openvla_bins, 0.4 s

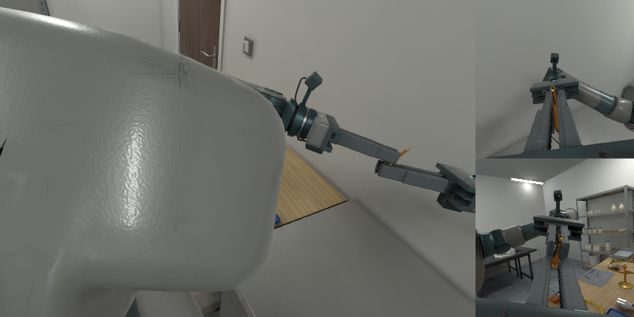R 293 21 575, -96 -24 13, 20 -31 93, 13. L 299 -7 564, 93 36 -8, -21 31 -93, 10. Base. Camera 726, 10 -81 -58

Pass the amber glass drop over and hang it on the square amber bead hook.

128 128 128 128 128 128 23 128 128 128 128 128 128 59 128 128 128
